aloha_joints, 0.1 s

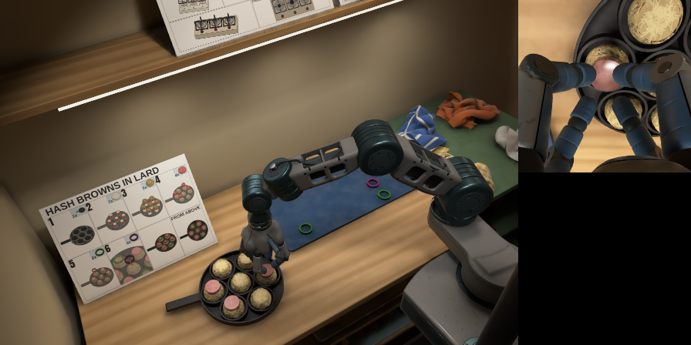R joints 9 -74 47 70 0 63 21, 424 421 82, 0 0 -100, 70 71 0, 30, tips 0 -25 158, 24 0 158, 0 25 157, -24 0 157. Torso joints 578. Base. Camera -227 685 1024, 69 -30 -66, -47 -88 -9
[0.152, -1.299, 0.821, 1.221, -0.005, 1.097, 0.363, 0.19, 0.000, -0.025, 0.158, 0.024, 0.000, 0.158, 0.000, 0.025, 0.157, -0.024, 0.000, 0.157, 0.578, 0.000, 0.000, 0.000]

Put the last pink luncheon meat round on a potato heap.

[0.203, -1.313, 0.752, 1.262, -0.006, 1.127, 0.328, 0.19, 0.000, -0.025, 0.158, 0.025, 0.000, 0.158, 0.000, 0.024, 0.158, -0.025, 0.000, 0.158, 0.578, 0.000, 0.000, 0.000]
